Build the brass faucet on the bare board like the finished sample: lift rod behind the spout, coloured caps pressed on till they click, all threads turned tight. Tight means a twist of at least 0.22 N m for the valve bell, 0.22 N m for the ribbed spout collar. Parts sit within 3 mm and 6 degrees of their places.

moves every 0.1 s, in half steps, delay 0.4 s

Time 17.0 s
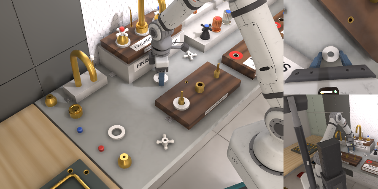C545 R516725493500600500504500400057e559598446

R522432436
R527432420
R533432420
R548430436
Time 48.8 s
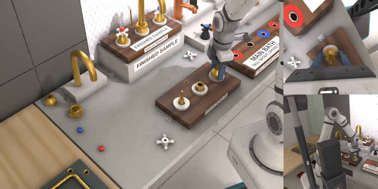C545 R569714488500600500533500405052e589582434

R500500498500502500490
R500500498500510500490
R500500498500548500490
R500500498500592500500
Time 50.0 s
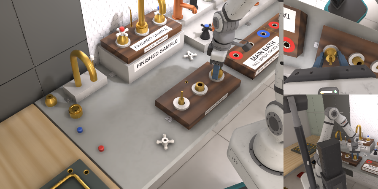C545 R569714488500600500452500412043e589582434

R498498498498622498500
R498498498498624500500
R498498498500624500500
R498498498500622498500
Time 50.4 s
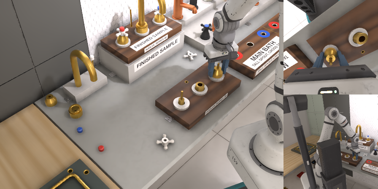C545 R569714488500600500402500479043e589582434

R498498498500622498500
R498498498500622500500
R498498498500624500500
R498498498500624500500
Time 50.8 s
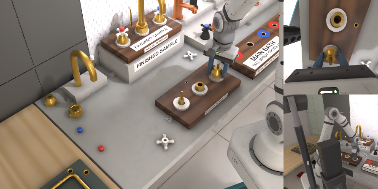C545 R570714488500600500420500560043e589582434

R498498498500622500500
R498498498500622500500
R498498498500622500500
R498498498500616500500
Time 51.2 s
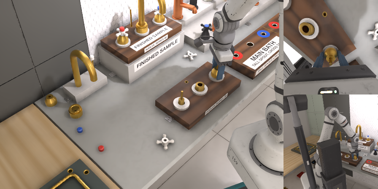C545 R570714488500600500494500600043e589582434

R498498498500576500500
R498498498500532500500
hold
hold
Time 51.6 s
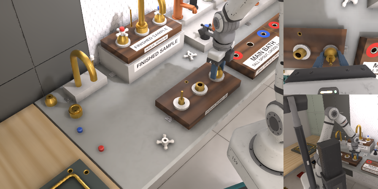C545 R570714488500600500571500571043e589582434

R498498498500500500510
R498498498500500500509
hold
hold
R500498500500494500500
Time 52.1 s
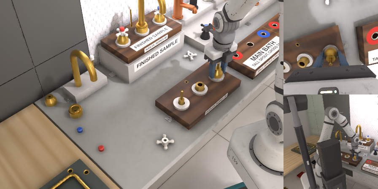C545 R569715488500600500585500553043e589582434

R500498500500454500500
R500500500500412500500
R500500502500388500500
R500500502500382500500
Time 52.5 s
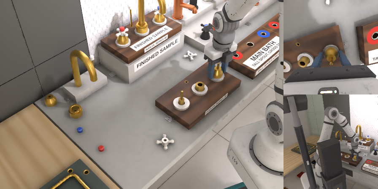C545 R569714488500600500585500553052e589582434

R500500500500382500500
R500500498498382500500
R500500500498382502500
R500500500500382502500
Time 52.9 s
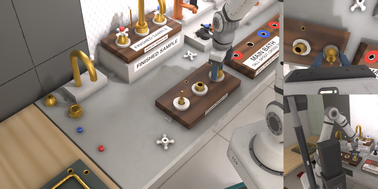C545 R569714488500600500538500592052e589582434

R500500500500384502500
R500498500500382500500
R500500500500382500500
R500500500500382500500
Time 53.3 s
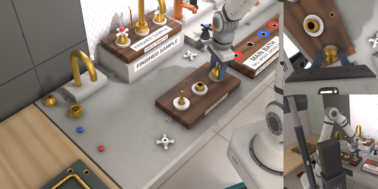C545 R569714488500600500457500590052e589582434

R500500500500382500500
R500500500500382502500
R500500500500382502500
R500498500500384500500
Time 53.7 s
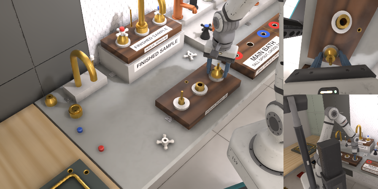C545 R569714488500600500404500528052e589582434

R500498500500382500500
R500500500500382500500
R500500500500382500500
R500500500500390500500
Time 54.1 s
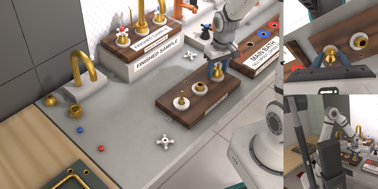C545 R569714488499600500415500448052e589582434

R500500500500430500500
R500500500500472500500
hold
R500500500500500500460
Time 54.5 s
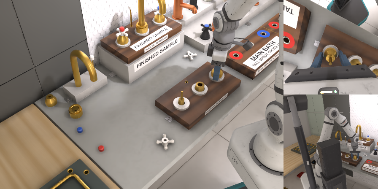C545 R569714488500600500481500402052e589582434

R500500500500500500460
R500500500500500500460
R500500500500500500460
R500500498500500500490
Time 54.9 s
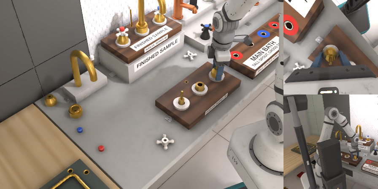C545 R569714488500600500503500400052e589582434

R500500498500500500490
R500500498500508500490
R500500498500546500500
R500500498500588500500
R500500498500612500500
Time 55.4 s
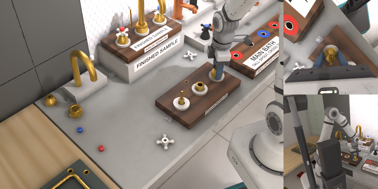C545 R569714488500600500503500400043e589582434

R500500498500618500500
R500500498500618500500
R500500498500618500500
R500498496500618498500
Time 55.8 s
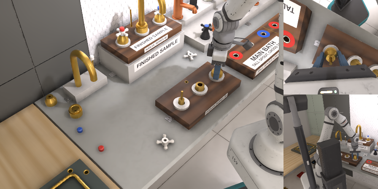C545 R569714488500600500464500407043e589582434

R500498496500616498500
R498498496500616498500
R498498496498618500500
R498498496498618500500
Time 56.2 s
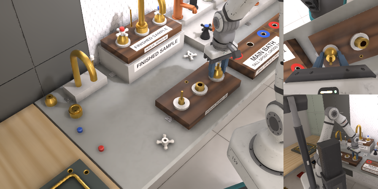C545 R569714488500600500407500464043e589582434

R498498496498618500500
R498498498500618500500
R498498498500618498500
R498498498500616498500
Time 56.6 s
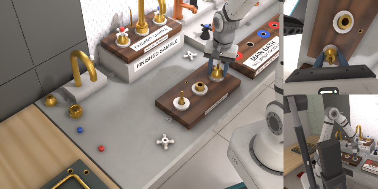C545 R570714488500600500410500543043e589582434

R498498498498616500500
R498498498500618500500
R498498498500610500500
R498498498500572500500
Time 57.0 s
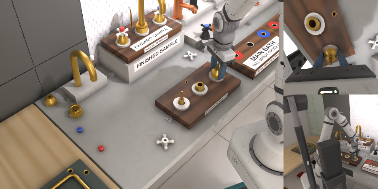C545 R570714488500600501471500596043e589582434

R498498498500530500500
hold
hold
R498498498500518500500
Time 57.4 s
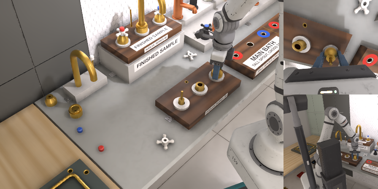C545 R570714488500600500546500589043e589582434

R498498498500532500500
R500498498498526500500
hold
hold
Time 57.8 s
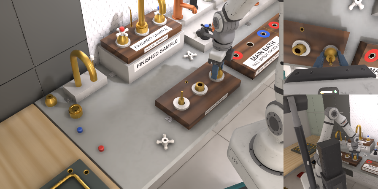C545 R569714488500600500552500586043e589582434

R500500498500506502512
hold
R500500498500504500500
hold
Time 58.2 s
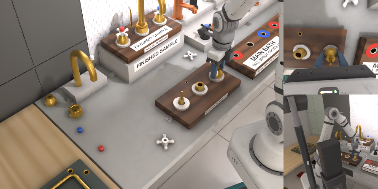C545 R569714488500600500562500578042e589582434

hold
hold
R500472500
R498444500
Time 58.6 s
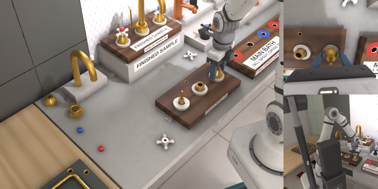C545 R569714488500600500564500577054e589582434

R490416495500496500500
R479410488498488500503
R450430474498472498500
R423464457498456498500
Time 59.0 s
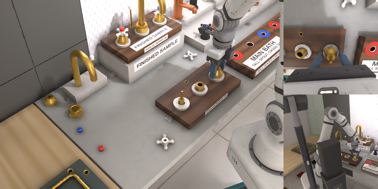C545 R569711488500600500564500577054e589581433

R406494450498446498500
R404508448498444498500
R404514448498444498500
R404516448498446496500
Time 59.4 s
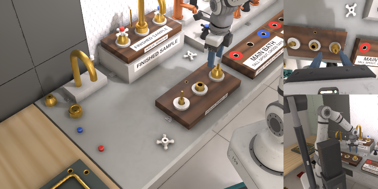C545 R562695484501600500553500585057e592577420

R402514448498446496500
R402514448498444498500
R402516448498444498500
R402516448500444498500
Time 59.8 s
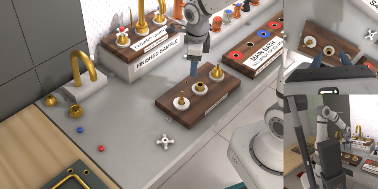C545 R543696473504600500516500599057e587577418

R402516450500444498500
R402514450500444498500
R402514450500446498500
R402514448502446498500
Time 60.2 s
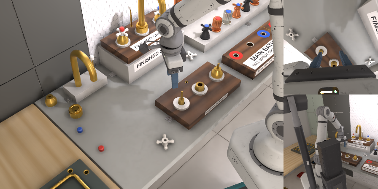C545 R523699462507600501477500597057e577580418

R402516450502444498500
R400514449502444498500
R400514449502446500500
R402514450502446500500
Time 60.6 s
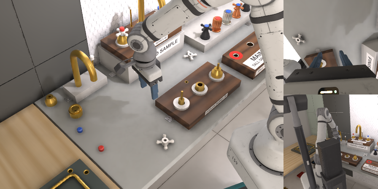C545 R503702451508600505441500581057e564583417

R402514450502444500500
R400514451502444500500
R397514463502442500500
R393514481504438500500
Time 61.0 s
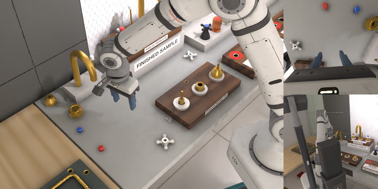C545 R482705440506599510415500552057e551589414

R391514509504436500500
R395512533504436500500
R403510556502438502500
R410508571502442502500
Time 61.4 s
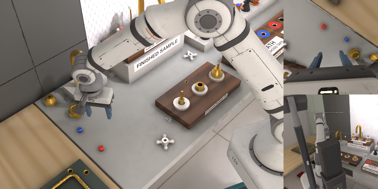C545 R461708431502599514401500513057e539598409

R415508579504444504500
R417508581504446504500
R419508579504446504500
R421508576502448504500
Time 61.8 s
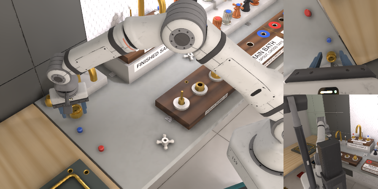C545 R440710438495599516405500468057e526610412

R437508561502458502500
R454504542502470502500
R476500520
hold
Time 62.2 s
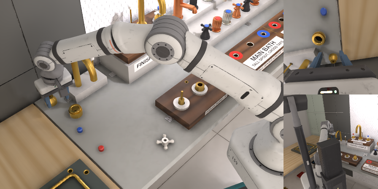C545 R423712454487598515424500435057e517625420

R500498502
hold
hold
R501522506500498500500
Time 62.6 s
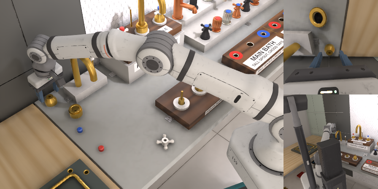C545 R415713461484598513437500422057e512640426

R501544510
R497558512
R493548507502500500460
R496528504502500500460
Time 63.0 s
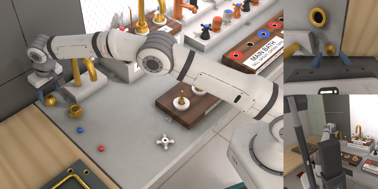C545 R415713461484598513437500422057e512640426

R498510500500500500460
R500500500500500502460
R500498500500500502490
R500500500500500500490
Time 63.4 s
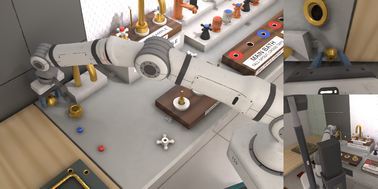C545 R414723463484598513438500422050e510646427

R502494500500500500490
R504470496
R511440491
R524416474500490500500
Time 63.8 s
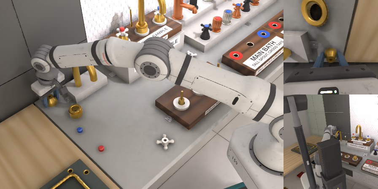C545 R414724463483598513438500422042e510646427

R538408457500478500500
R551416438500460500500
R563434425498448498500
R573450418498440498500
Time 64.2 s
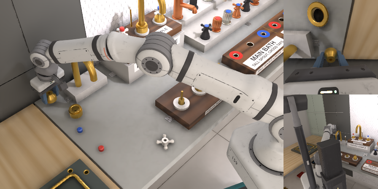C545 R415716462483598513438500422042e512642427

R579454422500434500500
R594460438500430500500
R606468459498430498500
R614478484498430498500
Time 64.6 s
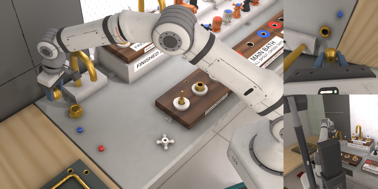C545 R426701449480598508464500407042e522619421

R616486502500432500500
R619492516500436500500
R619496522500438498500
R618496524498438498500
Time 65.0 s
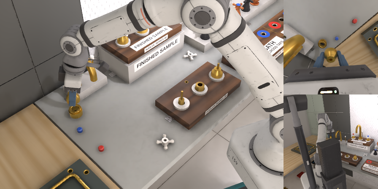C545 R446694437479598498512500401042e538599416

R618496524498436498500
R618496524500436500500
R618496524500438500500
R618496524500438498500
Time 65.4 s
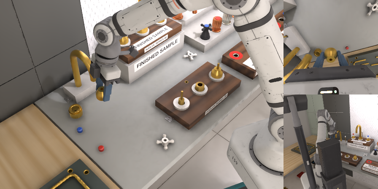C545 R470692440482598489555501417042e554589417

R620496526500438498500
R620498526500438498500
R620498526500438498500
R618502526500436500500
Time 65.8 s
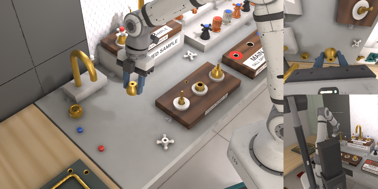C545 R495692445488598482586501449042e567583417

R610508523500438500500
R579522513500454498500
R542532504500472498500
R514526501500486498500
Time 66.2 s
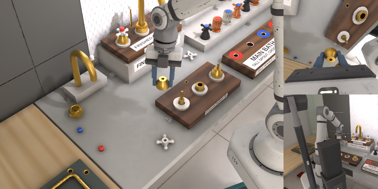C545 R519692451497598480600501491042e578579416

hold
hold
hold
hold
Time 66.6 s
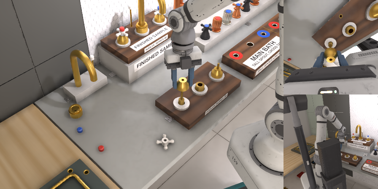C545 R533697453504598480598500520042e583578416

R496516498
R495536494
R497550494
R500550498
R502544500
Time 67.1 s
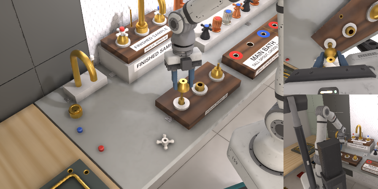C545 R533697453504598480598500521042e582578417

R500536500
R500530500
R500524500
R500516500
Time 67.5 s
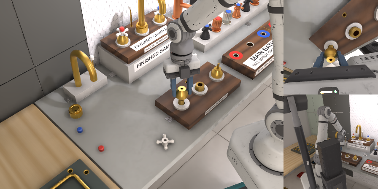C545 R533706452504598480598500521042e577580421

hold
hold
R500504500500500500511
hold
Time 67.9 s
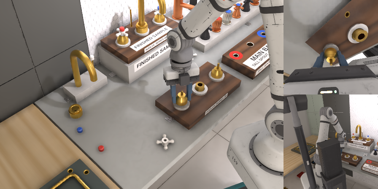C545 R533713452504598480598500520042e573582425

hold
hold
R500500500502498500500
R500498500506486502500
R500498500512470505500
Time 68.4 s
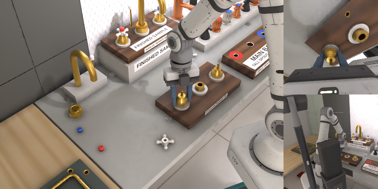C545 R533713452504598480598500521043e572583425

R500498500519452508500
R500498502523442510500
R500498500521448510500
R500498500513464509500
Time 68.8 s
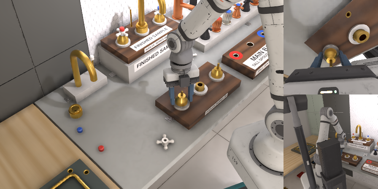C545 R533714452504598481597500524053e572583425

R500498500506482504500
R500500502502494502500
R500500500
hold
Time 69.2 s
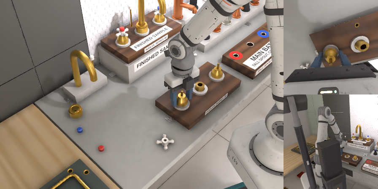C545 R533714452502600497582500557053e575580419

hold
R500504500
R500506500
hold
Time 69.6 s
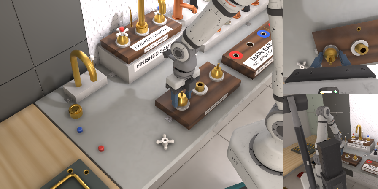C545 R533714452500600500577500563053e576580418

hold
hold
R500500500500500500460
R500500500500500500460
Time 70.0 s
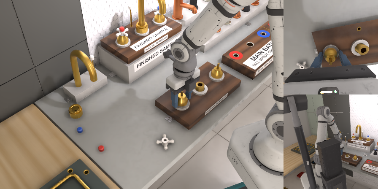C545 R533714452500600500577500563053e576580418

R500500500500500500460
R500500500500500500460
R500500500500500500490
R500500500500500500490
R500500500500524500490
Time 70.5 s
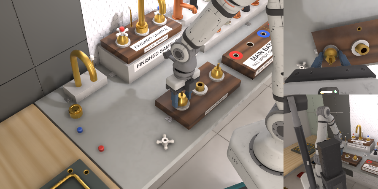C545 R533714452500600500578500563046e576580418

R500500500500570500500
R500500500500604500500
R500500500500616498500
R500498500500618498500
